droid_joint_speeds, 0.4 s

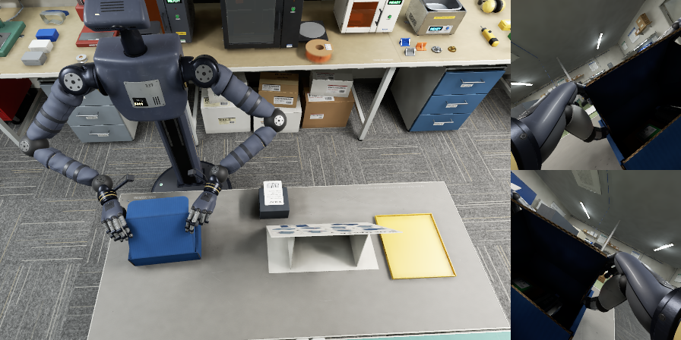R joints 30 49 -70 112 -51 -36 107, 538 -98 129, 65 37 -67, 64 21 74, 56, tips 15 11 125, 21 82 125, 4 82 125, -13 82 121, -28 84 109. L joints 29 54 -68 112 -55 -33 114, 538 134 129, 65 -36 -67, -64 21 -73, 56, tips 15 -11 124, 24 -82 125, 7 -82 125, -10 -40 66, -22 -39 59. Torso joints 750. Base. Camera 1018 316 1186, -55 6 -83, 10 99 0

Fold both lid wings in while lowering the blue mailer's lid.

[0.00, 0.00, 0.00, 0.01, 0.00, 0.00, 0.00, 0.46, -0.003, 0.010, -0.002, 0.000, -0.004, 0.000, 0.000, -0.003, 0.000, 0.000, -0.013, 0.000, 0.000, -0.013, 0.000, 1.03, 0.40, -0.66, 0.31, 1.83, 0.03, -0.98, 0.43, -0.004, -0.002, 0.000, 0.000, 0.000, 0.000, 0.000, 0.000, 0.000, 0.000, 0.000, 0.000, 0.000, 0.000, 0.000, -0.001, 0.000, 0.000, 0.000]
